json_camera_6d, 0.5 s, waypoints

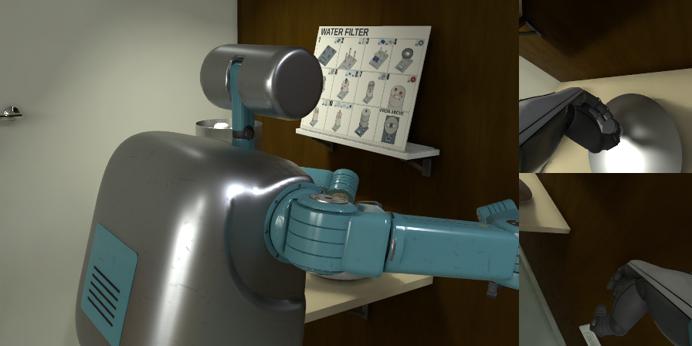R 505 258 1299, -1 97 23, 59 -18 79, 20, tips 16 23 106, 17 72 108, 6 43 74. L 218 200 1611, 0 97 23, -2 23 -97, 27, tips 16 -25 124, 24 -67 125, 6 -67 125. Base. Camera 618, 1 -97 -23
{"right": {"position": [0.505, 0.258, 1.299], "rotation": [-0.811, -0.138, 0.569, 0.585, -0.182, 0.790], "gripper": 0.020, "thumb": [0.016, 0.023, 0.106], "index": [0.017, 0.072, 0.108], "middle": [0.006, 0.043, 0.074]}, "left": {"position": [0.218, 0.200, 1.611], "rotation": [1.000, 0.010, -0.022, -0.024, 0.234, -0.972], "gripper": 0.027, "thumb": [0.016, -0.025, 0.124], "index": [0.024, -0.067, 0.125], "middle": [0.006, -0.067, 0.125]}, "base": [0.000, 0.000, 0.000]}

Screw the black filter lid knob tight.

{"right": {"position": [0.506, 0.259, 1.299], "rotation": [-0.811, -0.137, 0.569, 0.586, -0.181, 0.790], "gripper": 0.020, "thumb": [0.016, 0.023, 0.106], "index": [0.017, 0.072, 0.108], "middle": [0.006, 0.044, 0.073]}, "left": {"position": [0.217, 0.204, 1.612], "rotation": [0.487, 0.204, -0.849, -0.873, 0.100, -0.477], "gripper": 0.011, "thumb": [0.017, -0.047, 0.118], "index": [0.022, -0.056, 0.122], "middle": [0.006, -0.057, 0.122]}, "base": [0.000, 0.000, 0.000]}
